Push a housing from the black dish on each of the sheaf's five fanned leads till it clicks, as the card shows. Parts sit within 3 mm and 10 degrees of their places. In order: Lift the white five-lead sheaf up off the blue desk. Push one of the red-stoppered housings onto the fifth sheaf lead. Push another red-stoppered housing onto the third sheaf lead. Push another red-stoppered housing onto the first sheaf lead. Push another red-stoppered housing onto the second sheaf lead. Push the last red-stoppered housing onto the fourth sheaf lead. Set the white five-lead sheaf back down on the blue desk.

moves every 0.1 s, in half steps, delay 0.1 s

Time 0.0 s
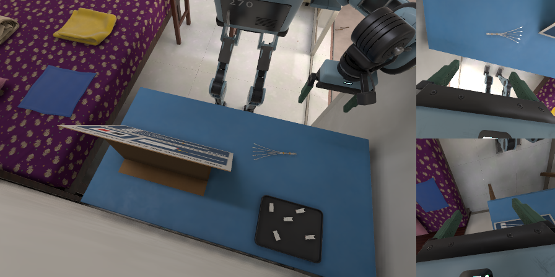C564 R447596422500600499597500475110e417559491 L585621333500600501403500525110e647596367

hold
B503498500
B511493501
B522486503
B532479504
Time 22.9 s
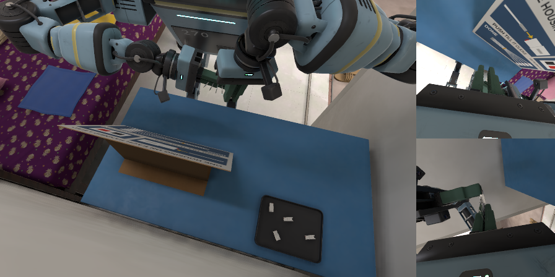C564 R519604336595520476481598505001e392588369 L519605327481598504403482487010e602574330

L500500493
L501502491
L501502491
L503500492
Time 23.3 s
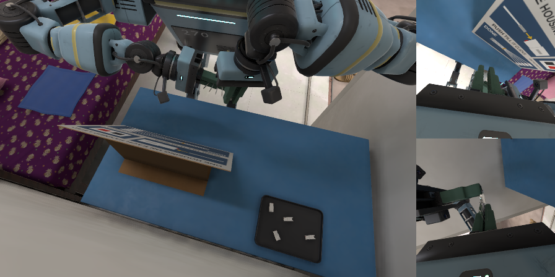C564 R519604335595520475481598505001e392589369 L519605325481598505403481487010e602574330

hold
hold
L500500500500500500500
hold
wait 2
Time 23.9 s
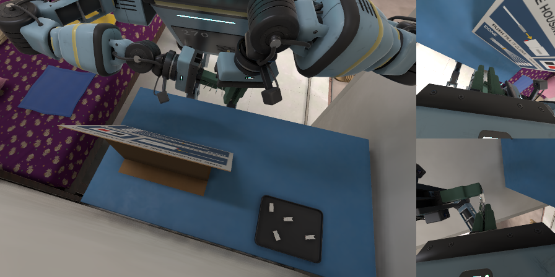C564 R519604335595520474481598505001e392589369 L519605325481598506403481487010e602574330

L500500500500500500500
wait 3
L500500500500500500510
L500500500500500500506
hold
L502500489
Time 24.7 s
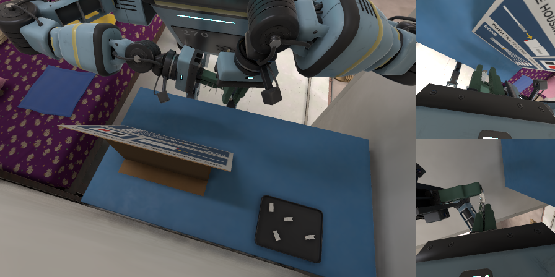C564 R519604335595520475481598505001e392589369 L519605325481598506403481487016e602574330

L505498477498498499500
L515500465498496499500
L526504455499492497500
L542516439502480497500
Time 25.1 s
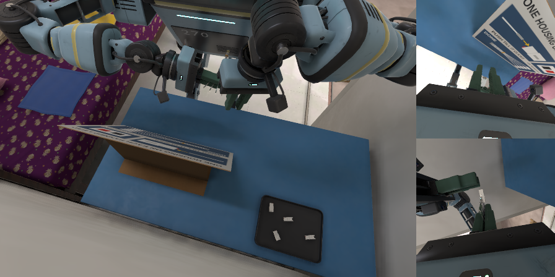C564 R519604335595520475481598505001e392589369 L521605319481598505403482485016e602575330

L561528425504464493500
L572536418505454491500
L575538417505452491500e529512513
L576542420505450491500
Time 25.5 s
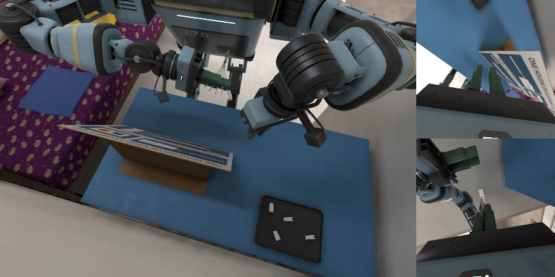C564 R519604335595520475481598505001e392589369 L534612303485599504410488458016e608579332

L576544420504448493500
L575548421503446492500
L576550423503446492500
L573552423503448492500
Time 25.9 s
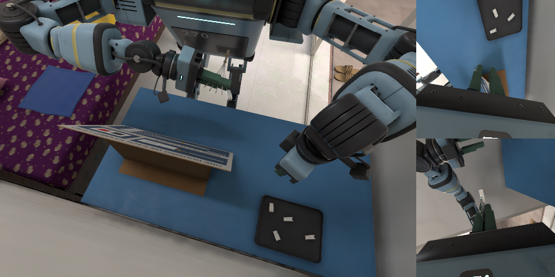C564 R519604335595520475481598505001e392589369 L551622285490599503433495425016e613583333

L572556425501448491500e496512495
L570560426501450491500
L569562427500450493500
L567570431498452492500
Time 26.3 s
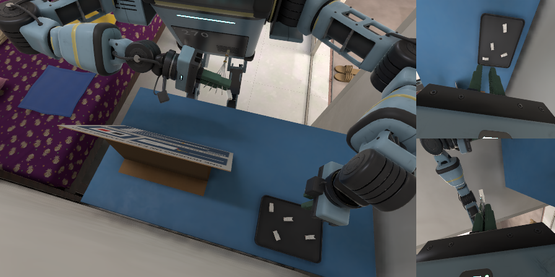C564 R519604335595520475481598505001e392589369 L567635269495600502467500406016e612586332

L565574432497456493500
L556582440498462496500
L548590450498470496500
L532582463498480496500
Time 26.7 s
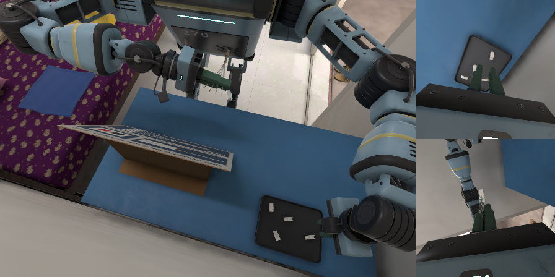C564 R519604335595520475481598505001e392589369 L581652255498600501499501400016e605594328

L514562481
L503536492
L499514497498500499500
hold
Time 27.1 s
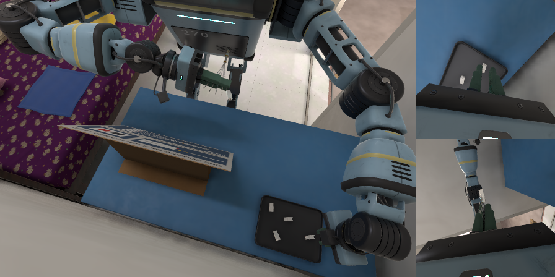C564 R519604335595520475481598505001e392589369 L585664251500600500505500400016e600601326

hold
L497502501
L498512503e503498502
L497524505500498500500
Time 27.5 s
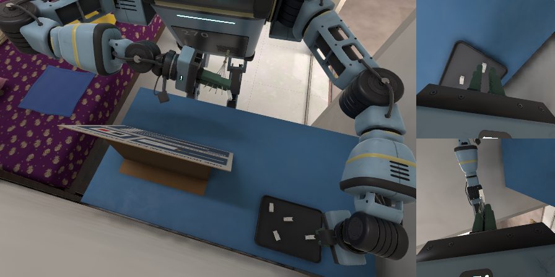C564 R519604335595520475481598505001e392589369 L584664251500600500505500400016e600601326

L498532503
L499536502
L500528500
L500518500
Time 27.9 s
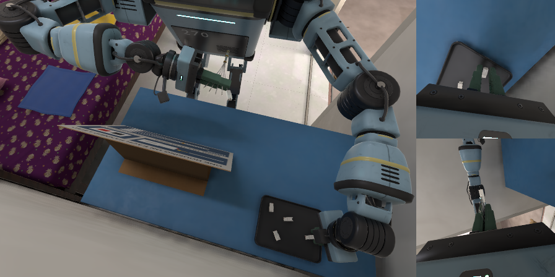C564 R519604335595520475481598505001e392589369 L584671252500600500506500400016e600603326

L500508500
hold
hold
L500502500500500500484
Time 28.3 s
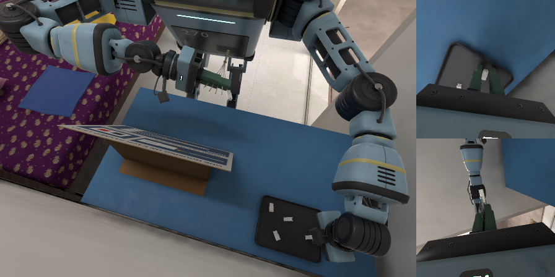C564 R519604335595520475481598505001e392589369 L584673252500600500506500400016e599605326

hold
hold
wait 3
L499480502
L494454506
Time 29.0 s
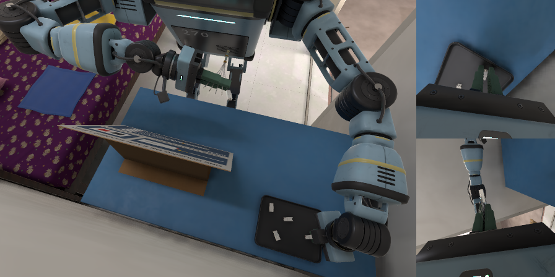C564 R519604335595520475481598505001e392589369 L584673252500600500506500400010e599605326

L483426513499506502500
L469408523501514503500e529450511
L456404536502528504500
L444408545502540504500
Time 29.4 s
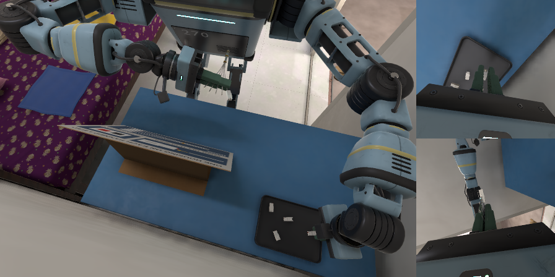C564 R519604335595520475481598505001e392589369 L580658255499600499501499400010e604597328

L436416550501548506500
L431424554501554506500
L429432557501558506500e507470507
L425436560500562507500e501470506
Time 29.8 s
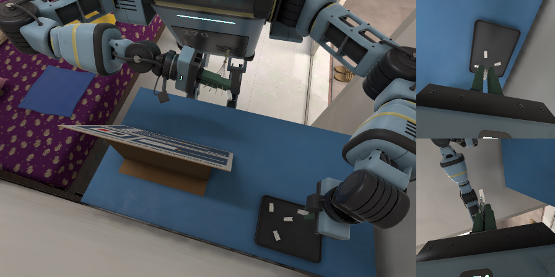C564 R519604335595520475481598505001e392589369 L567639266496600500466499406010e609590330

L422440562499564509500
L422444562497564508500
L421448564497566508500
L419452565497566508500
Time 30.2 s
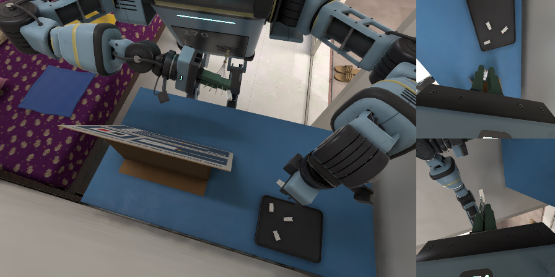C564 R519604335595520475481598505001e392589369 L550626279491600501427494432010e609584331

L421454566496564507500e480478495
L421456566495564509500
L420458568495562509500
L418460572493560507500
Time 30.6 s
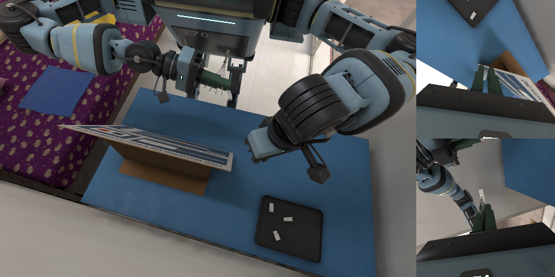C564 R519604335595520475481598505001e392589369 L533615294486599503404487476010e604580330

L419462574493556507500
L425466576493548507500e457478490
L435472570496534507500e462478493
L451480559498520503500e470482495
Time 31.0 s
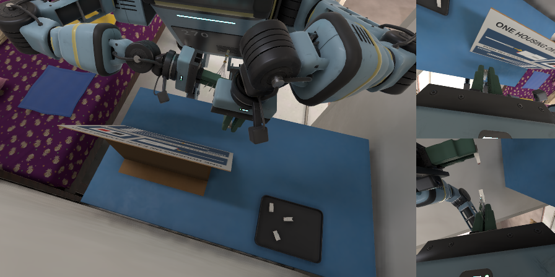C564 R519604335595520475481598505001e392589369 L516607310482598504403482518010e596576327

L474490543
L488496528
hold
L500500504
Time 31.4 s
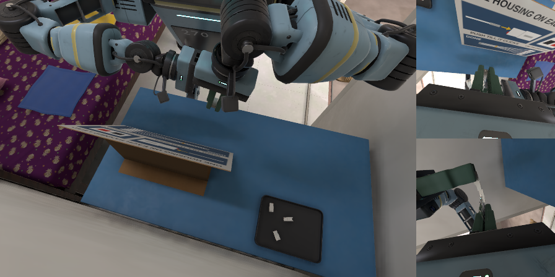C564 R519604335595520475481598505001e392589369 L509604320481598504406481527010e591573327

L500500500
hold
L500500500
L502500504
L502498508500498500500
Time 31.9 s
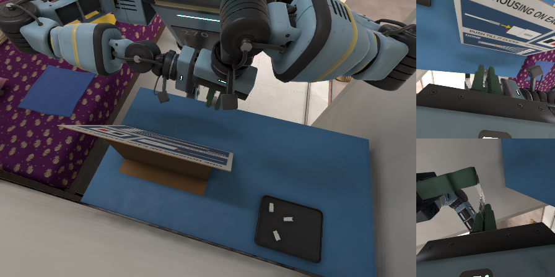C564 R519604335595520475481598505001e392589369 L509604321481598504406481527010e591573327

L504498509
L504498509
L503500511
L503500511
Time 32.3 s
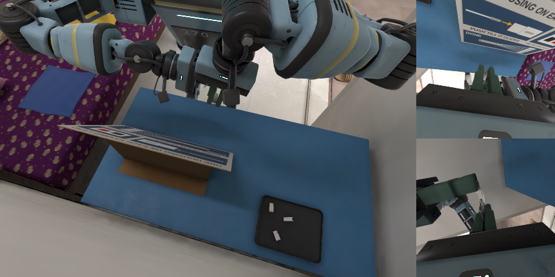C564 R519604335595520475481598505001e392589369 L509604323481598504405481526010e592573327

hold
hold
hold
L502502508
L504502517
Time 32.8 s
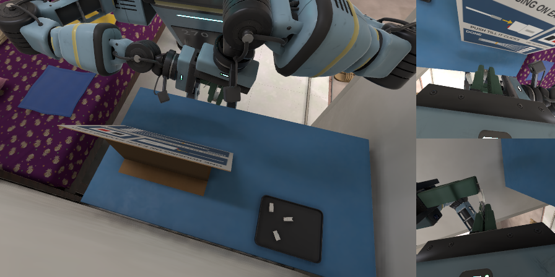C564 R519604336595520475481598505001e392589369 L510603324481598504405481526010e592573327

L505500519
L504500517
L503502514503502499500
L502502513
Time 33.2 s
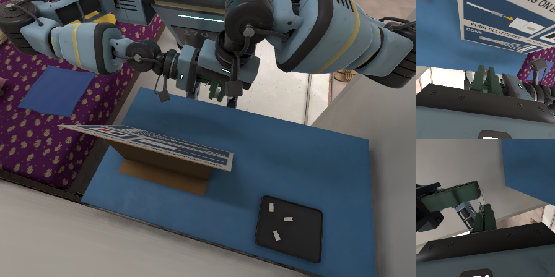C564 R519604336595519475481598505001e392589369 L510603327481598503405481526010e593573327

hold
hold
L499502502
L498502496
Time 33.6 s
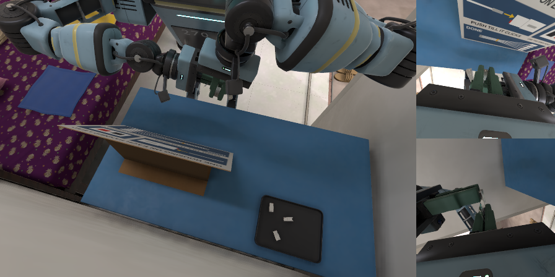C564 R519604336595520475481598505001e392589369 L510603327481598504405481526010e594573327

L498502492
L498500492
L499500494
hold
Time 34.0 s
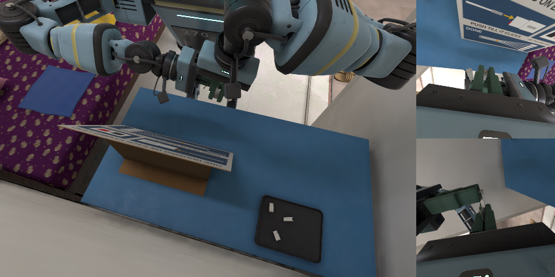C564 R518604335595520475481598505001e392589369 L510604326481598505405481526010e593573327

hold
L499500497499500502510
L499500497499500502506
hold
hold
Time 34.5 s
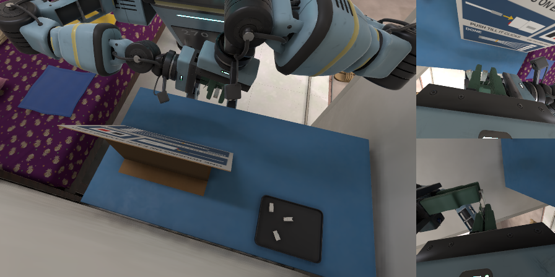C564 R519604335595520475481598505001e392589369 L510604326481598505406480526016e593574327

L499498494
L497496482
L500492469
L511488460499498497500
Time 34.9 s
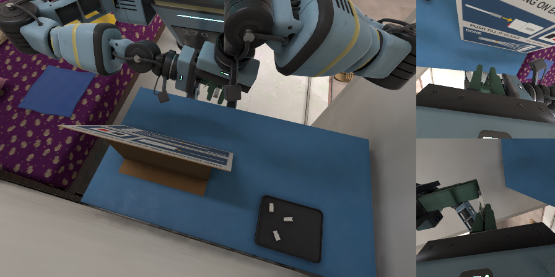C564 R519604335595520475481598505001e392589369 L510603325481598505406480526016e592574327

L529498445
L549520429499496494500e527512505
L562540419498494492500e530520505
L567552419499496490500e527526502
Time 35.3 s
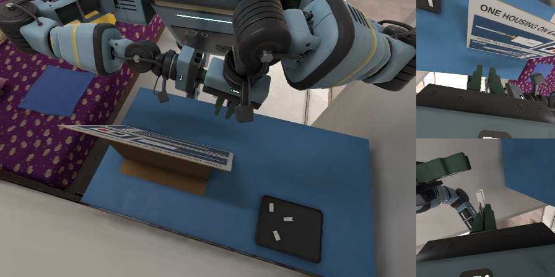C564 R519604335595520475481598505001e392589369 L516604312483598504405483525016e595575327

L566562423499496490500e528530503
L565566425496494491500
L563570429498494492500
L561572432498496492500
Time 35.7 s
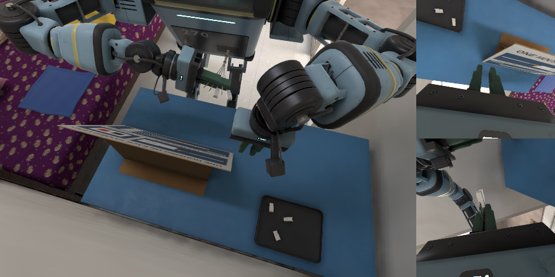C564 R519604335595520475481598505001e392589369 L530617295490599503403490521016e601581328

L559576435495496492500
L557582439497496493500
L555586442497496493500e506532499
L552590447497496493500e504528500
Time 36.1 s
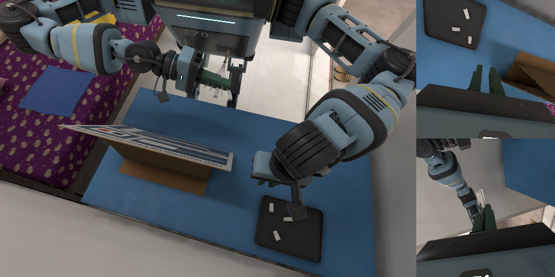C564 R519604335595520475481598505001e392589369 L543634280495600501402495518016e604590328

L544594456499496494500
L532596463498498496500
L522586476
L510564487498500499500
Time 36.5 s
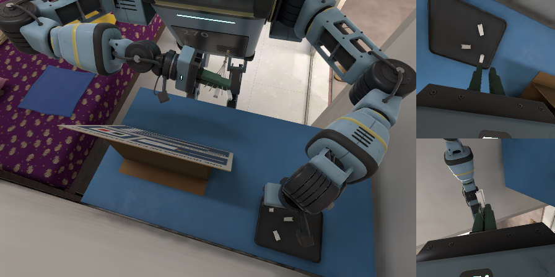C564 R519604335595520475481598505001e392589369 L553655270499600501401499516016e603597327

L502538497
L500516500
L500502500
hold
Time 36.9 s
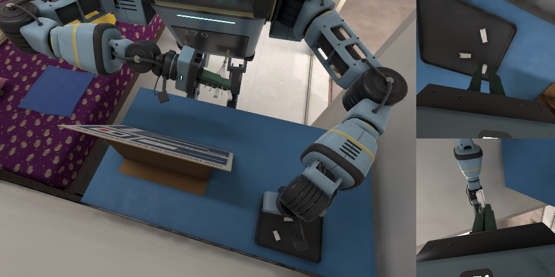C564 R519604335595520475481598505001e392589369 L554664269500600500401500516016e603602327

hold
hold
L500512500
L499524502
L501532503500502500500
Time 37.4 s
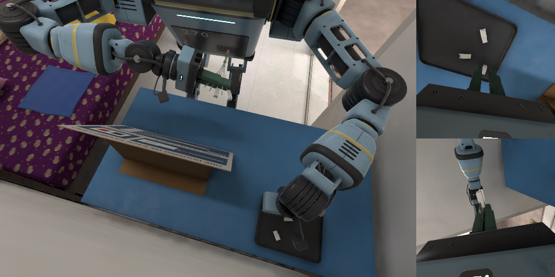C564 R519604335595520475481598505001e392589369 L554666269500600500401500516016e603602327

L500532500
L500526500e495504497
L500516500
L500506500
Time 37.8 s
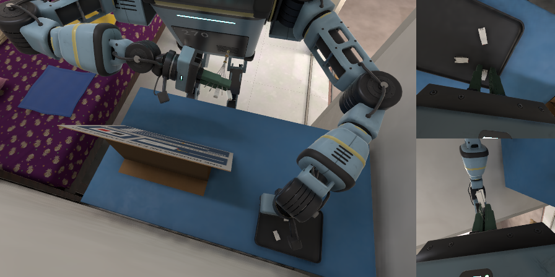C564 R519604335595520475481598505001e392589369 L554672269500600500401500516016e602605327

hold
hold
L500500500500500500484
hold
hold
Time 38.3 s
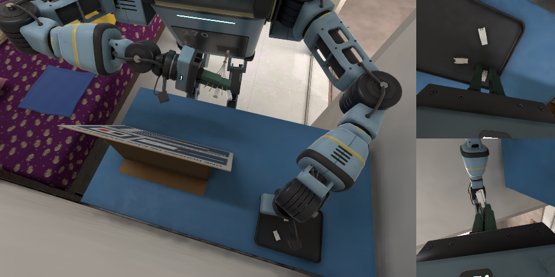C564 R519604335595520475481598505001e392589369 L554673269500600500401500516010e602605327

hold
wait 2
L499480502
L499454502
L495422504
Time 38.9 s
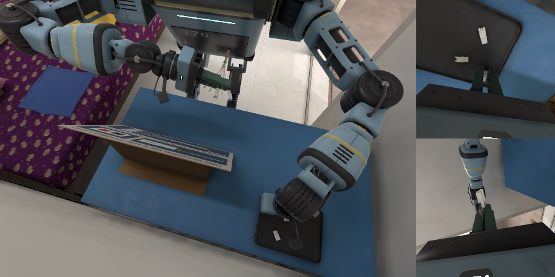C564 R519604335595520475481598505001e392589369 L554669269500600500401500516010e603604327

L490400508
L484388514502502501500e499448497
L477386519502504501500e497444501
L468386525502506501500
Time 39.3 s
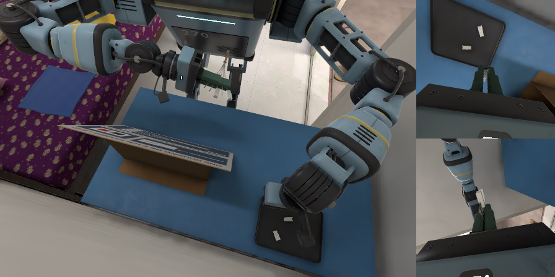C564 R519604335595520475481598505001e392589369 L552647271499600500402499517010e604596328

L458392533502510504500
L450400542501514506500
L442406549501516506500
L433416555503518507500e475456499
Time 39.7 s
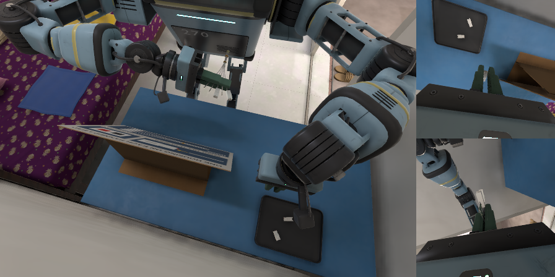C564 R519604335595520475481598505001e392589369 L542624279496600500404496526010e602586327

L427426561502520508500e472462497
L421436566502522508500e472474497
L416446570501522510500e465472495
L414458574501522510500
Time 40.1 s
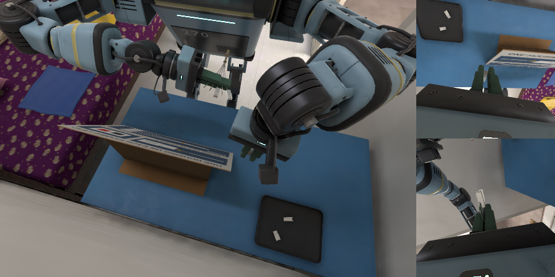C564 R519604335595520475481598505001e392589369 L525608293491600502409490541010e596578327

L414466578501524510500
L413476583499524509500
L417486585499520509500
L434494577500514507500e464490497
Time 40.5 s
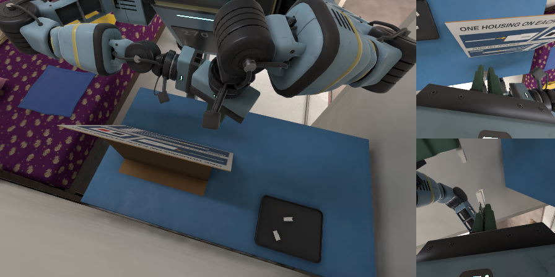C564 R519604335595520475481598505001e392589369 L506601311484599504419485556010e586574325

L456500564501508506500e477488500
L476502546501504503500
L492504528
L500504512
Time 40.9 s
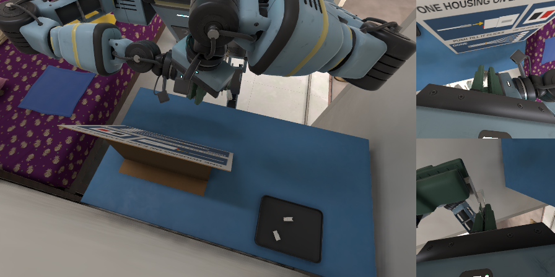C564 R519604335595520475481598505001e392589369 L498601324482598505422483561010e580571325

L501502503
hold
hold
L503500502
L506500506
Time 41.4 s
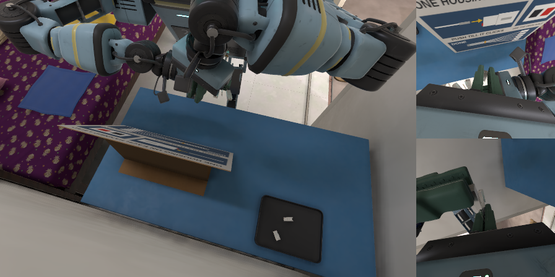C564 R519604335595520475481598505001e392589369 L498601325482598505422482561010e581572325

L506500506
L506500506
L506500509
L508502510
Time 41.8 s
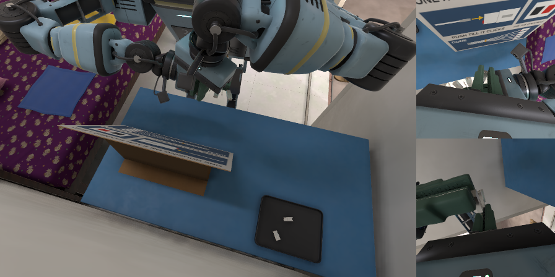C564 R519604335595520475481598505001e392589369 L499601326482598505422482561010e582572325

hold
hold
hold
L505502508
L508502514
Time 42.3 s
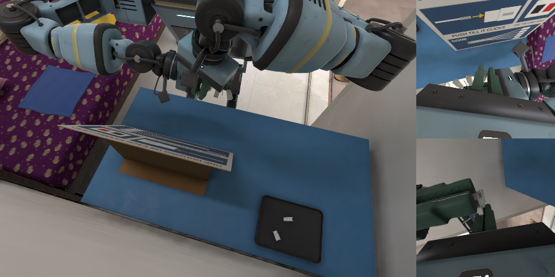C564 R519604335595520475481598505001e392589369 L500601327481598505422482560010e583572325

L509502515
L509502512
L509502512
L507502511
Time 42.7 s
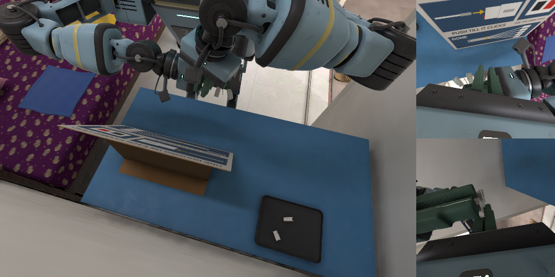C564 R519604336595519475481598505001e392590368 L502602329481598504422482560010e585572326

L505502508
L502502504
L500502500
L496502495
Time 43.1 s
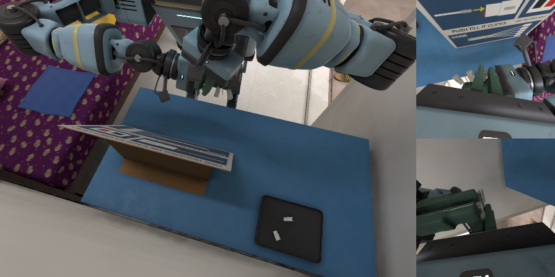C564 R519604336595519475481598505001e392590369 L502602330481598504422482560010e585572326

L494500494
L494500491
hold
hold
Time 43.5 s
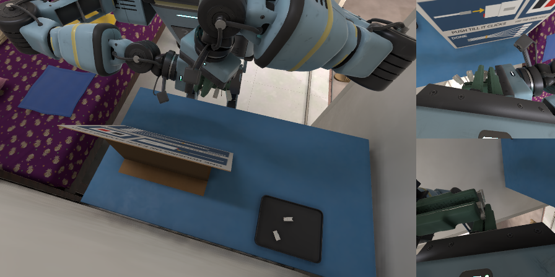C564 R518604335595520474481598505001e392589369 L501602329482598505423482561010e584572325

hold
L498500499499500502510
L498500499499500502506
hold
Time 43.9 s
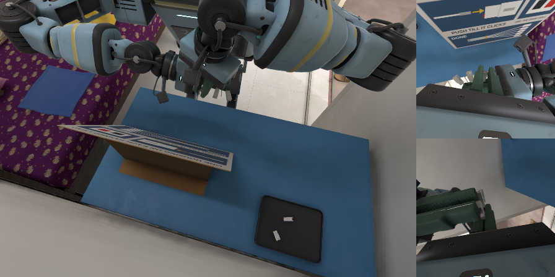C564 R518604335595520475481598505001e392588369 L501602329481598505423482561018e584572325

hold
L497498493
L491494485
L494492472500498500500
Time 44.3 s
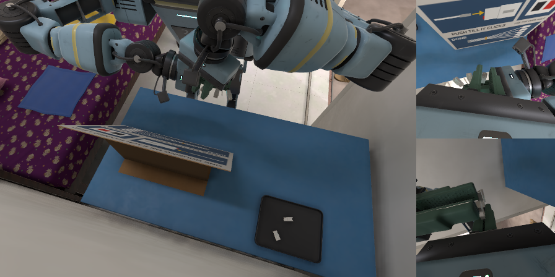C564 R519604335595520475481598505001e392589369 L501602328481598505423482561016e584572325

L509490456501494498500
L530492436500486496500
L550496416501476494500
L565504406503470492500e529498506
